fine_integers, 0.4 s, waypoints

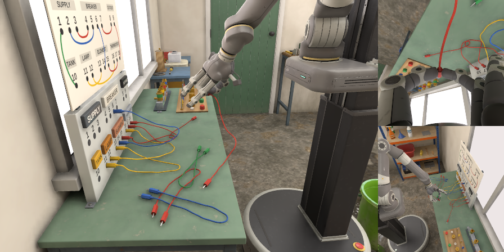R 490 -18 185, 31 -42 -85, 84 54 4, 6, tips 0 -18 158, 30 106 172, 0 11 161, -30 94 177. Camera 623 925 479, -5 -91 -41, -100 8 -4
48958,-1766,18525,12731,22986,-3055,578,0,-1779,15849,3034,10590,17170,0,1130,16071,-3034,9410,17657

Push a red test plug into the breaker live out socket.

53862,-2831,22286,9200,24420,-2226,0,0,219,14449,3034,10729,17029,0,-1872,13773,-3034,9470,17659
